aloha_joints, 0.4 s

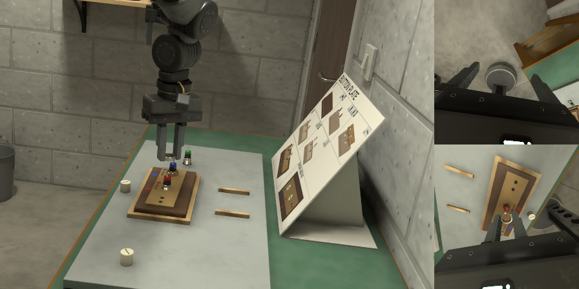R joints 60 88 -99 113 -54 -15 -148, 275 -549 120, 1 0 -100, -98 20 -1, 23. L joints 63 -14 5 30 -73 -101 83, 651 54 220, 0 0 -100, 0 -100 0, 110. Torso joints 944. Base. Camera -313 -1330 498, 64 69 -34, 76 -64 11
[1.103, -0.240, 0.093, 0.520, -1.282, -1.770, 1.450, 1.00, 1.054, 1.534, -1.727, 1.970, -0.937, -0.263, -2.587, 0.21, 0.944, 0.000, 0.000, 0.000]

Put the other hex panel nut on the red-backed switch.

[1.103, -0.240, 0.090, 0.519, -1.279, -1.768, 1.448, 1.00, 1.024, 1.509, -1.745, 1.934, -0.888, -0.268, -2.608, 0.12, 0.944, 0.000, 0.000, 0.000]
